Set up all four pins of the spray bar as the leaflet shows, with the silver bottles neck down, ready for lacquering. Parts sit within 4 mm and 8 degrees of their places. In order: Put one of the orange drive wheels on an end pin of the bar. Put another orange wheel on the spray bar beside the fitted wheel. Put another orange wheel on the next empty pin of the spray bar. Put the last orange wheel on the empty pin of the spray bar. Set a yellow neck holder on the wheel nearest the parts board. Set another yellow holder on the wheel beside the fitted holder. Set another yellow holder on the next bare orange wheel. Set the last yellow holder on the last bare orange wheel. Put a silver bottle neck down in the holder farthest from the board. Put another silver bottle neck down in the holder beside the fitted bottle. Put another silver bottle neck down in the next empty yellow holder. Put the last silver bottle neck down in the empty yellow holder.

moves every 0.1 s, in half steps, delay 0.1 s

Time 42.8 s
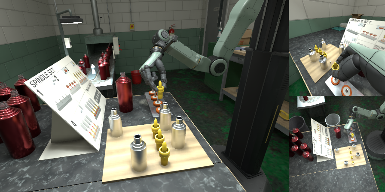C524 R514563414530583453416500445012t519534648i521576650m508553577r486551568e594557470

R503530503
R500510500499500498500
R500500500
hold
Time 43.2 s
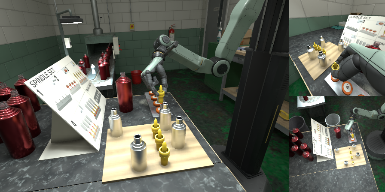C524 R514568414530583452416500446012t519534648i521576650m508554576r486551567e598559471

R500500500
R500506500
R500514500
R502522499
R503526501t503518495i503482494
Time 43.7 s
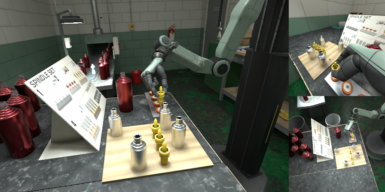C524 R514570414530583452416500446012t519534648i521576650m508554576r486551567e599559472

R500528500t501506499i501494499
R500528500t500499500i500501500
R500518500
Rt500499500
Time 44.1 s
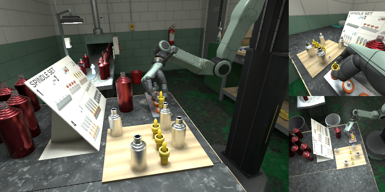C524 R515576414530583453416500446014t519533649i521578651m508554576r486551567e601560472

Ri500500499
Rt500497500i499502500
Rt500494500i499508500m500499503r500499504
Ri499507500m500499504r500499506
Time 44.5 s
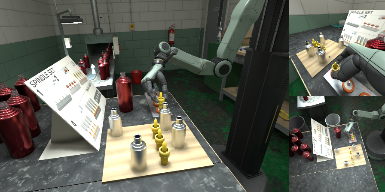C524 R514577414530583453416500446017t519531649i520579650m508554576r486551567e601560472

Rt501498500i500504500m500500507r500499507
Rm500500507r500499507
R500490500m500500507r500499506
R500464500m500500503r500499504
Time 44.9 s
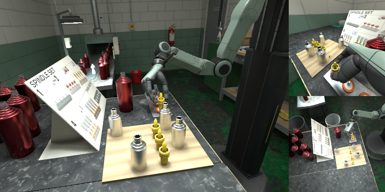C524 R514577414530583453416500446024t519526649i520586650m508553583r487550575e601560472

R499440496t500498500i500502500m500500503r500499502
R497426486499498504500t500497500r500499501
R495424468496496508500
R491440444493496509500m499499502
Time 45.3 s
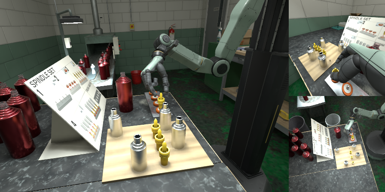C524 R514565413529583452416499446026t520525649i520587650m508553588r487548579e597558471

R486460424489494510500
R483476409487492511500
R479486404486492509500
R478500402487494505500
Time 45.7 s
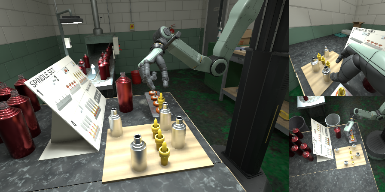C524 R511555397525582448419488443027t520524649i520588650m508552590r487548579e592556466

R478514402489496500500
R479526404492498496500
R483538409494498494500
R487552420494500494500
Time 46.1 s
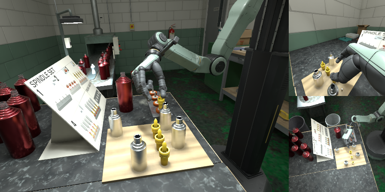C524 R507557375528578443422484440027t520524649i520588650m507552590r487548579e586552458

R493560437496500495500
R501556461
R504542480500502500500
hold
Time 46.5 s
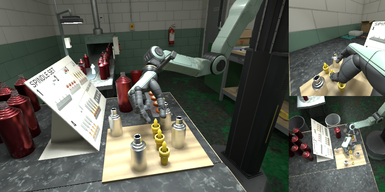C524 R506568361532575442422486439027t520524649i520588650m507552590r487548579e584549452

R500506500
hold
hold
R502518495
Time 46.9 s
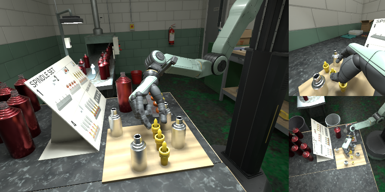C524 R506571360532575442421486440027t520524649i520588650m507552590r487548579e585550452

R507536489t500502500i500497500
R508540487t500505500i500494500
R506536487t500505500i500494500
R507532489t500505500i500493500
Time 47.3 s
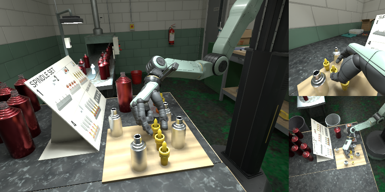C524 R507577358532575442421486440024t520526649i520585650m507552590r487548579e586550452

R506528492t500504500i500493500
R502516495t500504500i501493500
Rt500504500i501493500
Rt500508498i501491497m500500499r500500499
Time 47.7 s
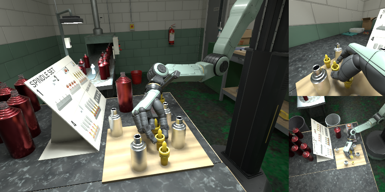C524 R508583356532575442421486440015t520531649i521578651m507552590r487548579e587551451

Rt501517495i502482494m501500496r500500497
R500496500t502525493i504476491r500500496
R500472500i504478492m500500496
R501442502t502525493i504477492m500500496r500500497
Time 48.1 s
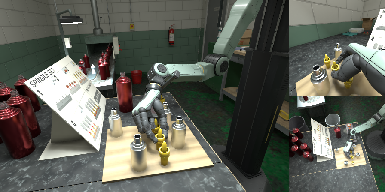C524 R508582356532575442421486440013t520532649i521575650m508552586r487548577e587551451

R498420513499502503500m500500496r500500497
R497412529497502503500m500500496r500500497
R499420551496502506500m500500496r500501497
R497432571495502510500t503525492m500500496r500501497
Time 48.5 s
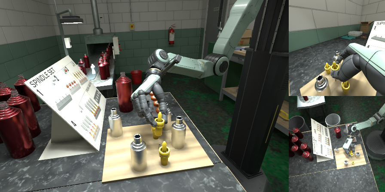C524 R508567359529575440421484441013t520532649i521575650m508552582r487548573e587551452

R496446586496504512500
R499458594495504510500m500501497r500501497
R503468599496504508500
R503478601500504506500
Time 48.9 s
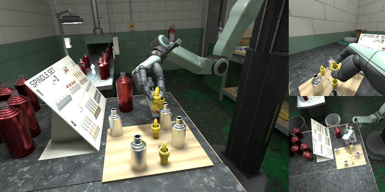C524 R507554377521575437420475445013t520532648i521576650m508553577r487549569e590554460

R505488600501504504500m500501499r500502499
R508498601503506501500
R510512602503506497500
R512522600504506492500
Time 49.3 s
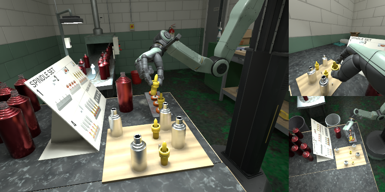C524 R507550399514576436419472448013t520532648i521576650m508554576r487552567e596558469

R512534595503506490500
R513544593504506488500
R514548584503506484500
R512552572500504483500
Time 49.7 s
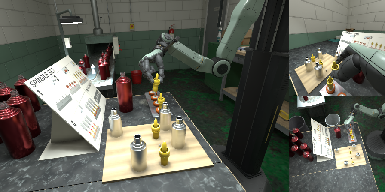C524 R510557421516576437415479452013t520532648i521576650m508554576r487552567e602560475

R510550545500502487500
R505544521
R501526508501500497500
hold
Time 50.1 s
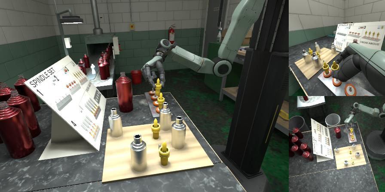C524 R512568431521575437412486455013t520532648i521576650m508554576r487552567e606561478

hold
R499500498504500499500
R499502498505500496500
R499504498504500494500
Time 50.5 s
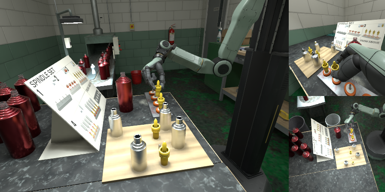C524 R512569432522575438412488454013t520532648i521576650m508554576r487552567e605561478

R497506499502500495500
R499514498
R500524500501500497500t502519495i502483495
R500532500t501506499i501494499
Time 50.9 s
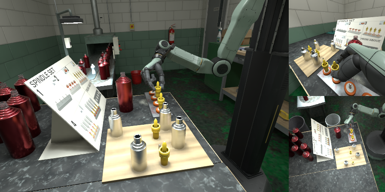C524 R512571431524576439412492454013t520532648i521576650m508554576r487552567e604561478

R500534500t500499500i501500500
R503522501i500500499
R501506502t500499500i500500499
R500500500i499500500
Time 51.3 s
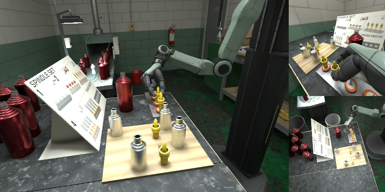C524 R512577431525576439412493454016t520530649i522578650m508554576r487552567e606561478

Rt501497500i500502500
Rt500494500i499508500m500499504r500499503
Rt500496500i499508500m500498508r500499506
Rt500499500i499505500m500498509r500499506
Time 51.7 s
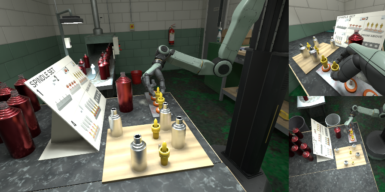C524 R512577431525576440411493454021t520527649i521581650m508554576r487552568e606561478

R500496500t500501500m500499508r500499507
R500474500m500500506r500499506
R499450498t500499500i500501500m500500503r500498505
R497434491502500499500t500498500i500502500m500501502
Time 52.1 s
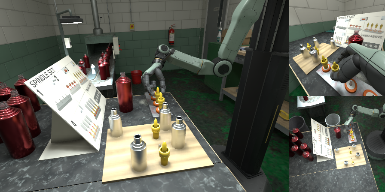C524 R512575431525576439411493454023t520526649i520586650m508552587r487550577e605561478

R491430475504502499500
R482444449507506495500
R475464424512510492500
R471480406513514489500
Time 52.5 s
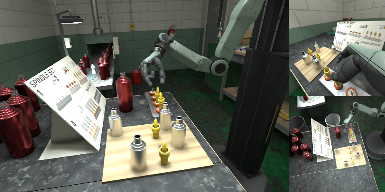C524 R510561425525577441410495456026t520525649i520588650m508552589r487548579e599559476

R472488395512518492500
R478492393512522492500
R482496394512526492500
R486500393511530494500
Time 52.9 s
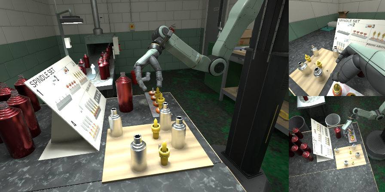C524 R504558403524581446405507468027t520525649i520588650m508553589r487548579e591555466

R491506391509532497500
R500512392510532499500
R509516393509534501500
R518524394508536504500
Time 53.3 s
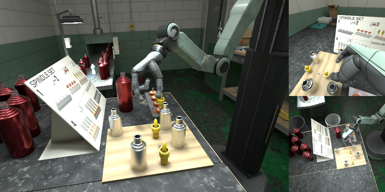C524 R502559379515584448401513492027t520525649i520588650m508553589r487548579e589552452

R526530398509534507500
R534536403510532509500
R541540411508530512500
R538536432507522513500
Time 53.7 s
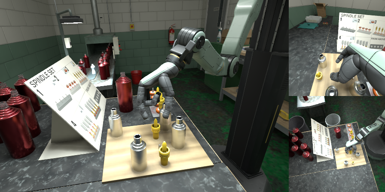C524 R507565357499588452402508518027t520525649i520588650m508553589r487548579e594549438

R531528455506514511500
R516516480502508506500
R504504494
hold
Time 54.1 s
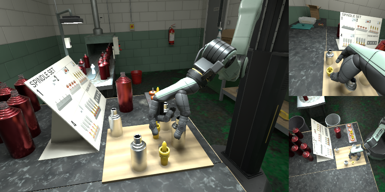C524 R513571346486589457405500531027t520524649i520588650m508553589r487548579e600548431

hold
hold
R497518492
R493534486t500503500i500498500
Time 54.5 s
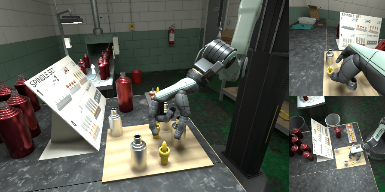C524 R513571346486589457405500531027t520524649i520588650m508553589r487548579e600549431

R492538484t500506500i500495500
R494534483i500495500
R495530485t500505500i500495500
R496524489t499504500i500495500
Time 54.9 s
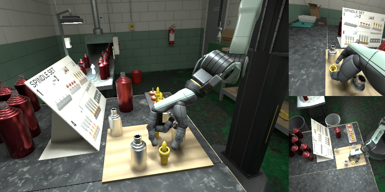C524 R512579343486589457405500531020t520529649i520584650m508553589r487548579e599548430

R500514494t499504500i500495500
Rt500504500i501494500
Rt501500500i500499500
Rt501509498i501491498m500500499r500500499
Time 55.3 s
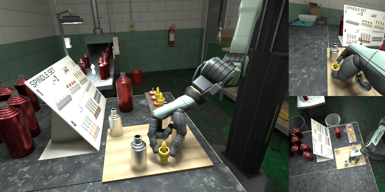C524 R511582341486589457405500531014t519533649i520579650m508553589r487548579e599547429

R500496500t502518495i503483495m500500496r500500496
R498472501t502525492i504476492
R497448503m500500496r500500496
R493440515498500501500t502524493i504476492m500500496r500500497
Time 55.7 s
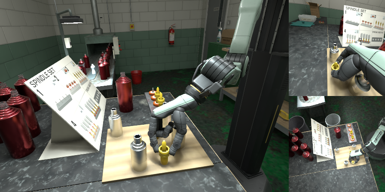C524 R511580341486589457405500531012t520534648i521578650m508553586r487548576e599547429

R486444532496500501500m500500496r500500497
R476452557495502504500m500500496r500501497
R469460576493502505500
R467462588492502503500m500500496r500501497
